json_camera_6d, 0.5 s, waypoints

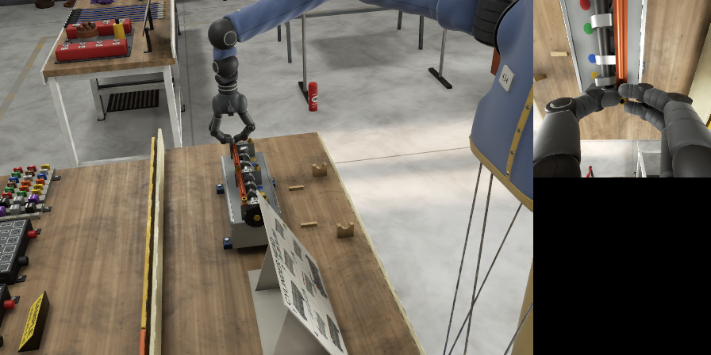R -110 -118 1925, 5 85 53, -100 8 -2, 0, tips 0 -14 159, 15 4 157, -15 14 161. Base. Camera 1081, -5 -85 -52
{"arm": {"position": [-0.110, -0.118, 1.925], "rotation": [0.062, 0.525, -0.849, -0.997, 0.079, -0.024], "gripper": 0.000, "thumb": [0.000, -0.014, 0.159], "index": [0.015, 0.004, 0.157], "middle": [-0.015, 0.014, 0.161]}, "base": [0.000, 0.000, 0.000]}

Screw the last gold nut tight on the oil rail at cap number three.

{"arm": {"position": [-0.117, -0.118, 1.928], "rotation": [-0.675, 0.419, -0.607, -0.736, -0.323, 0.595], "gripper": 0.000, "thumb": [0.000, -0.006, 0.155], "index": [0.015, 0.004, 0.157], "middle": [-0.015, 0.006, 0.157]}, "base": [0.000, 0.000, 0.000]}
